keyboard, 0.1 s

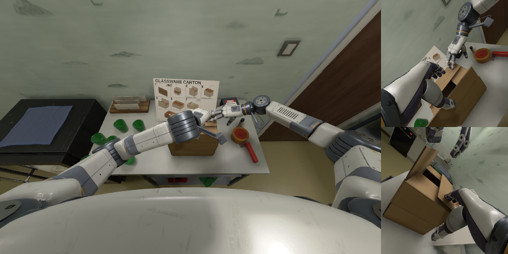R 164 587 412, -38 92 9, -93 -38 2, 96, tips 15 -12 123, 23 105 124, 4 106 125, -13 107 122, -28 101 104. L 45 461 289, 4 99 11, -41 11 -91, 79, tips 15 0 125, 21 -94 126, 4 -94 125, -12 -94 122, -27 -96 106. Base. Head 0 57. Camera 777, 0 84 54, 100 0 0

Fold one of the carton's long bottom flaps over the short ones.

R> f4 s1 k1 index -1 0 0 L> d3 f6 s1 q4 x5 thumb 0 -1 0 middle 0 2 0
